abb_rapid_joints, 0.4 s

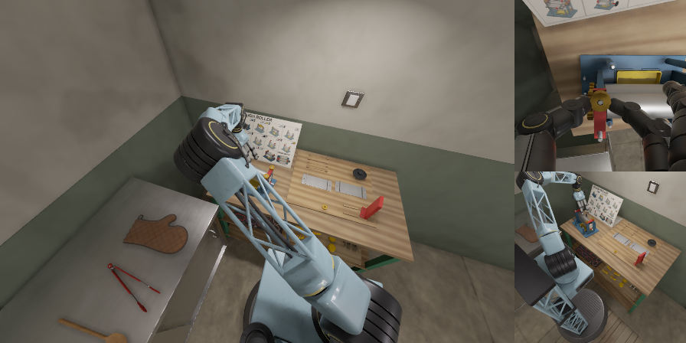R joints -70 59 -51 79 49 64 117, 657 541 1048, 1 -1 -100, -26 -97 0, 20, tips 0 -23 175, 30 95 176, 0 20 177, -30 95 176. Torso joints 632. Base. Head 17 52. Camera 12 250 1775, 60 17 -79, 29 -96 1
MoveAbsJ [-70.1,59.4,-51.4,79.2,48.6,63.9,116.7], vmax, fine, tool0;
g_MoveTo 20.4;
Set_thumb [0.0,-23.4,175.3];
Set_index [30.3,95.1,176.3];
Set_middle [0.0,20.3,177.1];
Set_ring [-30.3,95.1,176.2];
Set_torso [631.9];
Set_base [0.0,0.0,0.0];
Set_head [16.6,51.6];

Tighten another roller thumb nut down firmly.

MoveAbsJ [-70.0,59.3,-51.1,79.1,48.2,63.8,115.9], vmax, fine, tool0;
g_MoveTo 4.8;
Set_thumb [0.0,-1.0,165.5];
Set_index [30.3,95.5,176.3];
Set_middle [0.0,-12.8,160.7];
Set_ring [-30.3,95.0,176.1];
Set_base [0.2,0.0,-0.1];
Set_head [16.5,51.6];
